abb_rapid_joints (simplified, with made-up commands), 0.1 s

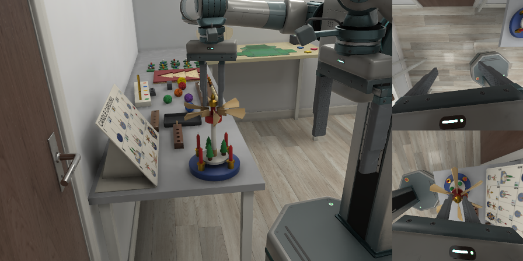R joints 97 12 -84 100 -82 96 -158, 537 40 220, 1 1 -100, 92 -39 0, 32. L joints 108 80 -85 125 106 -106 48, 414 441 260, 0 0 -100, 0 -100 0, 128. Torso joints 576. Base. Camera 766 892 541, -18 -89 -42, -97 22 -4
T_ROB_R: MoveAbsJ [97.1,12.1,-83.7,100.1,-82.3,95.8,-158.3], v10, fine, tool0;
T_ROB_R: g_MoveTo 31.9;
T_ROB_L: MoveAbsJ [107.9,79.9,-85.3,125.1,105.8,-106.2,47.7], v10, fine, tool0;
T_ROB_L: g_MoveTo 128.0;
Set_torso [576.3];
Set_base [0.0,0.0,0.0];

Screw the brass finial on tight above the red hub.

T_ROB_R: MoveAbsJ [97.0,12.0,-83.7,100.0,-82.3,95.9,-159.3], v10, fine, tool0;
T_ROB_R: g_MoveTo 28.9;
Set_base [0.2,0.1,0.0];
